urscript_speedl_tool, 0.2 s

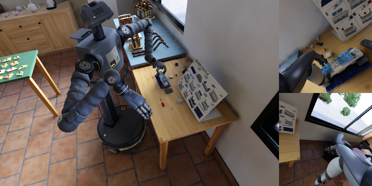R -58 654 496, 0 100 0, 90 0 -44, 96, tips 15 -12 123, 21 106 124, 4 106 125, -13 107 122, -28 104 102. L 120 1013 1179, 3 100 0, -98 2 -21, 25, tips 14 -25 124, 24 -65 125, 5 -65 124, -10 -43 57, -22 -42 51. Base. Camera 1075, -6 73 68, 100 8 0

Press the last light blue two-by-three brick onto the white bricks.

speedl(in_tool([0.000, 0.000, 0.000, 0.00, 0.00, 0.00]), a=5) # right
rq_move(0) # right
set_thumb([0.000, 0.000, 0.000]) # right
set_index([0.000, 0.000, 0.000]) # right
set_middle([0.000, 0.000, 0.000]) # right
set_ring([0.000, 0.000, 0.000]) # right
set_little([0.000, 0.000, 0.000]) # right
speedl(in_tool([-0.005, -0.013, 0.001, 0.00, 0.00, 0.00]), a=5) # left
rq_move(228) # left
set_thumb([0.000, 0.000, 0.000]) # left
set_index([0.000, 0.000, 0.000]) # left
set_middle([0.000, 0.000, 0.000]) # left
set_ring([0.005, 0.000, -0.003]) # left
set_little([0.000, 0.000, 0.000]) # left
set_base([0.000, 0.000, 0.00])
